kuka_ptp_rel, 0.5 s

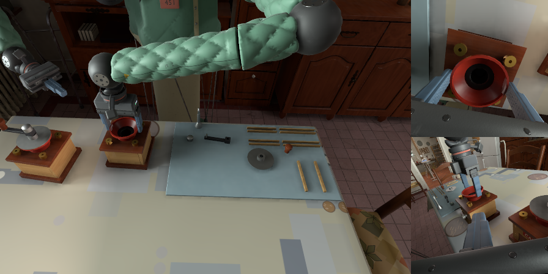R joints 52 124 -104 142 35 34 19, 332 -452 185, 72 65 -22, 67 -74 0, 0. L joints 95 0 -104 110 90 -75 -89, 490 -270 137, 0 -1 -100, -31 -95 1, 91. Torso joints 646. Base. Camera 1078 -175 716, -63 19 -75, 26 97 3

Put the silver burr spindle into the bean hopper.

R: GRIP(0.1)
L: PTP_REL {A1 0.23, A2 0.07, A3 0.30, A4 0.05, A5 0.36, A6 -0.31, A7 -0.11}
L: GRIP(102.7)
